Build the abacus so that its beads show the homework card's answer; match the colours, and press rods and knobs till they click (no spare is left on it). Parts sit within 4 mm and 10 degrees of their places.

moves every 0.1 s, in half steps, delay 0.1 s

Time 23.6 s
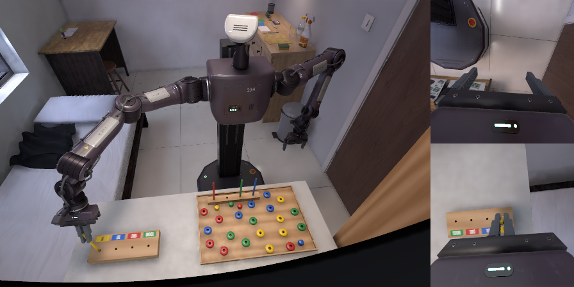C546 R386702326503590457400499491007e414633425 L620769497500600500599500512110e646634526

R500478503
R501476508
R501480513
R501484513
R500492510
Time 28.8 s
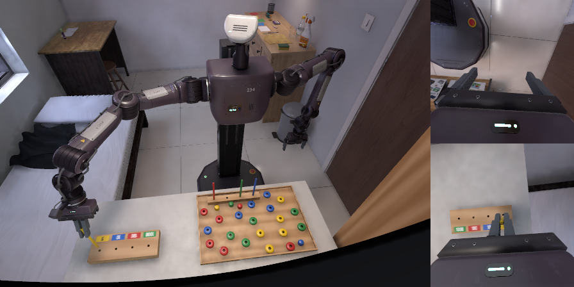C546 R385697328504590456400500491007e412631428 L620769496500600500599500513110e646633526

hold
R501508498
R500518493
R501520491
R502516497
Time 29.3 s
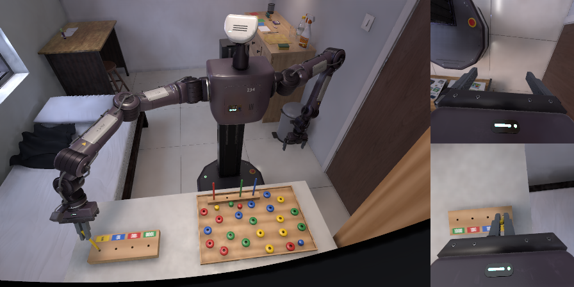C546 R386701327504590457400500491007e414633426 L620769496500600500599500512110e646633526

R502512501
R500510503
R500504503
hold
hold
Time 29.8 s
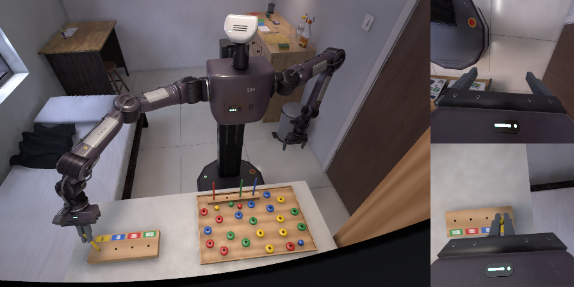C546 R386703327504590457400500491007e413634426 L620769496500600500599500513110e646633526

R502508501
R502520501
R502522501
R500516500
hold
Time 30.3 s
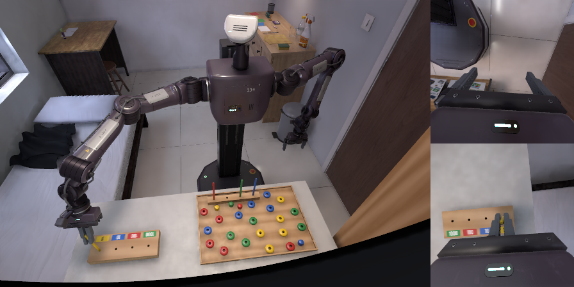C546 R386707326504590456400500491007e413635426 L620769496500600500599500512110e646633526

hold
R499506504
hold
hold
R499502504
R499500504
R500496503
R500494503
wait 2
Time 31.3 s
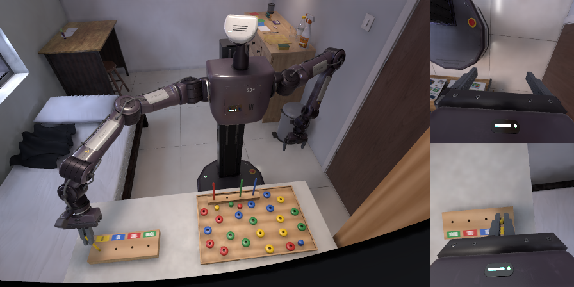C546 R386707326504590457400500491007e414636425 L620769496500600500599500512110e646633526

R502494504500500500523
hold
hold
hold
hold
R500498503
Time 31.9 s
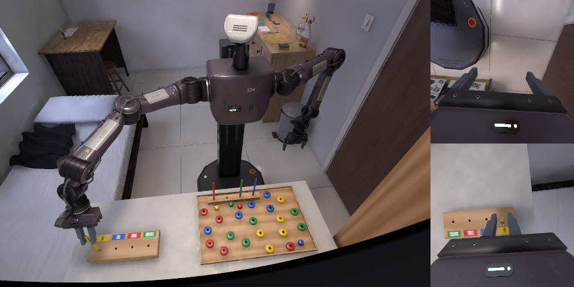C546 R386706326504590457400500491030e414635425 L620769497500600500599500512110e646633526

R500482503
R500450503
R509422504
R526410512
R548416520
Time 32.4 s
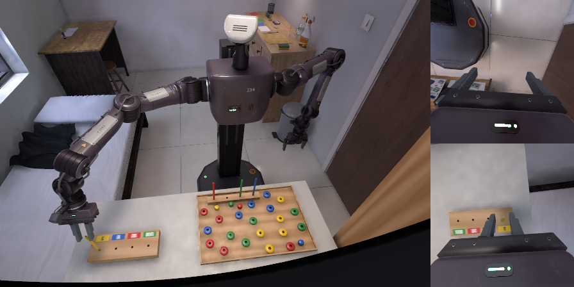C546 R387695327504590456400500491030e414629427 L620769496500600500599500512110e646633526

R569434530502500501500
R587456536
R596476538503500500500
R600490540
R602496539506500499500e490498520
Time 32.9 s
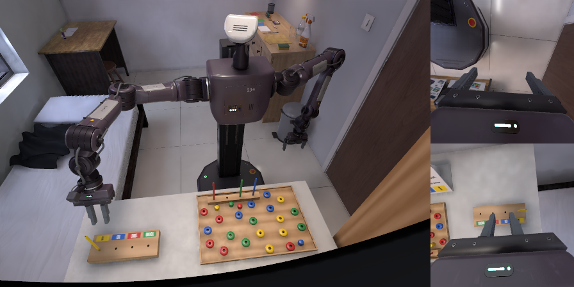C546 R409681335503590457400499491030e406628439 L620769497500600500599500513110e646633526

R602498539e495494514
R602498539
R600500543503498500500
R601500541
R602500539503500500500
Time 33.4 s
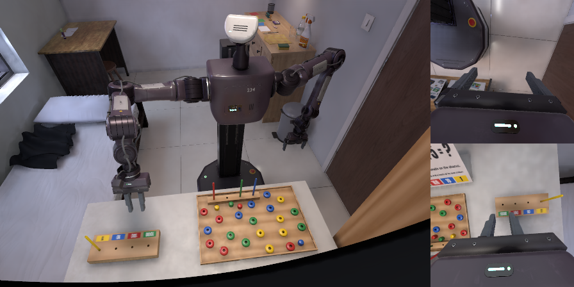C546 R436681346503591460400499491030e406627440 L620769496500600500599500512110e646633526

R602498539506500499500e517468483
R600498540e524460480
R600496540503500500500e528460478
R600498543503500500500e533458475
R598498541503500500500e538456471
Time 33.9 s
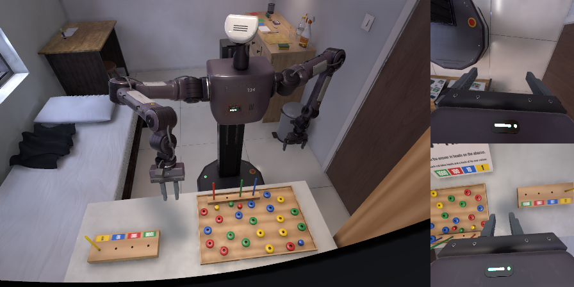C546 R461681356503592462400499491030e410620436 L620769496500600500599500512110e646634526

R600498540503498500500e548450471
R600498540504498498500e557450469
R600498540503500500500
R600498540503500500500
R598500539e574454472
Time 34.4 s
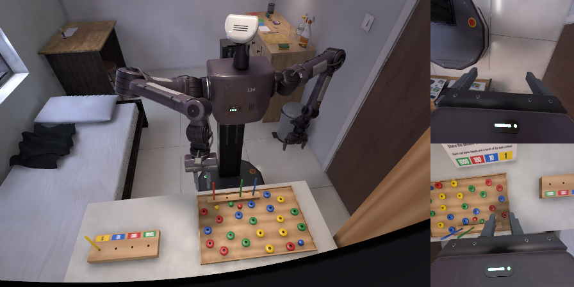C546 R492681368502593465400499491030e428606426 L621769497500600500599500512110e646633526

R597500540503500500500e580452479
R597496540503500500500e582466475
R598498539504500498500e583480471
R598504539e586486473
R595512539503500500500e589492476
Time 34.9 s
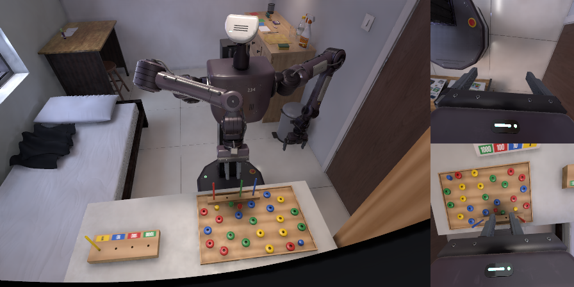C546 R520681379503594467400500491030e451596419 L621769497500600500599500512110e646633526

R589524537e586500476
R577540531501498498500e579512476
R552552523
R525550513501500498500
R506536505
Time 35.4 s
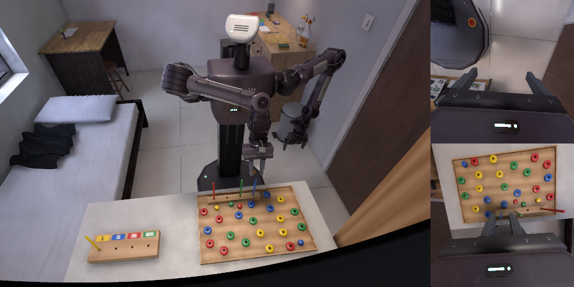C546 R540691387503595469400500491030e469600413 L621770496500600500599500512110e646633526

hold
R496502502
hold
hold
hold
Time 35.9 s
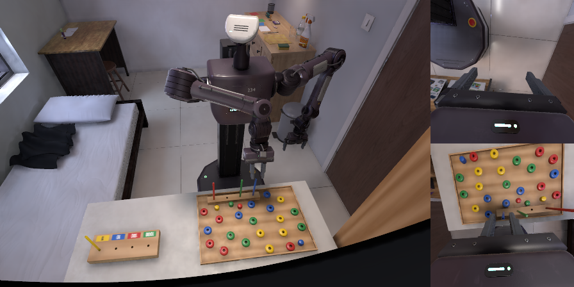C546 R541694387503595469400500491030e470601412 L621769497500600500599500513110e646633526

hold
R496498499
hold
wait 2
R496522502
R495544504
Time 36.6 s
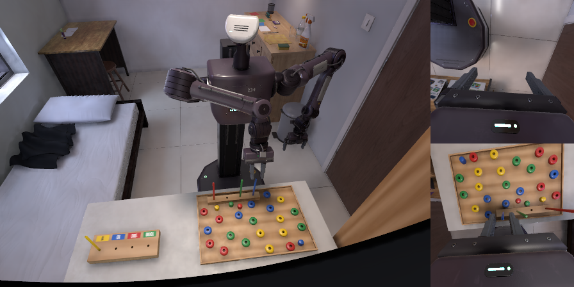C546 R540694386503595469400500491030e469601412 L621769496500600500599500512110e646633526

R496552505
R498548503
R498538503
R496526502
R498512503e510502500
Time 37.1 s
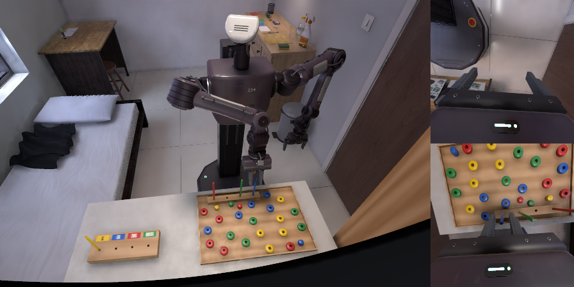C546 R540707387503595469400500491030e472608408 L621769496500600500599500512110e646633526

hold
hold
hold
R497500500500500500470
hold
hold
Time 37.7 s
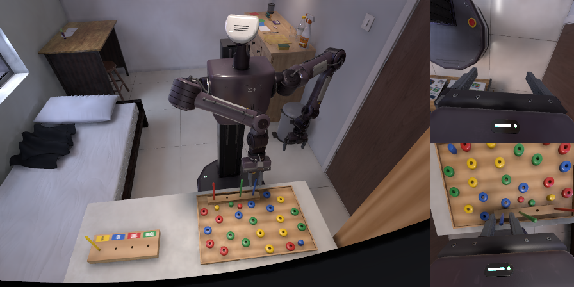C546 R540709387503595469400500491030e473607408 L621769497500600500599500512110e646633526

hold
hold
hold
R497496500
R497482500
R497466500
